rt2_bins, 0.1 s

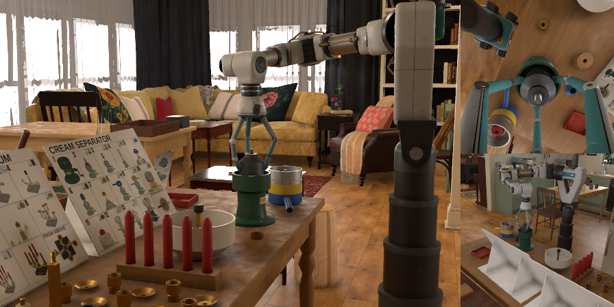R 451 -104 165, -1 0 -100, 99 -10 -1, 65, tips 0 -39 199, 36 21 199, -32 19 199. Base. Camera 63 1535 457, 26 -95 -15, -96 -26 -1

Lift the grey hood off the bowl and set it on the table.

0 128 129 143 128 128 128 181 128 128 128 128 128 128 128 128 128 128 128 128
